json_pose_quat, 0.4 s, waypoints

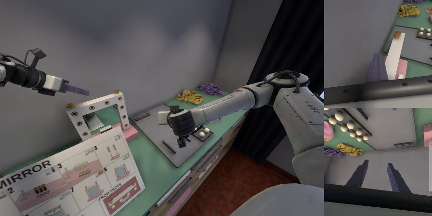R 528 -310 234, 78 -38 -50, 44 90 0, 56. L 764 28 332, 47 -62 -62, -79 -61 0, 0. Base. Head -30 33. Camera 147 -45 567, 73 -42 -55, -50 -87 0
{"right": {"position": [0.528, -0.310, 0.234], "rotation": [0.486, 0.193, 0.844, -0.114], "gripper": 0.056}, "left": {"position": [0.764, 0.028, 0.332], "rotation": [0.193, 0.808, -0.399, 0.388], "gripper": 0.000}, "base": [0.000, 0.000, 0.000], "head": [-0.524, 0.577]}

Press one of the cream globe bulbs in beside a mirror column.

{"right": {"position": [0.527, -0.310, 0.234], "rotation": [0.487, 0.192, 0.844, -0.115]}, "left": {"position": [0.764, 0.026, 0.329], "rotation": [0.195, 0.806, -0.400, 0.390]}, "head": [-0.515, 0.577]}
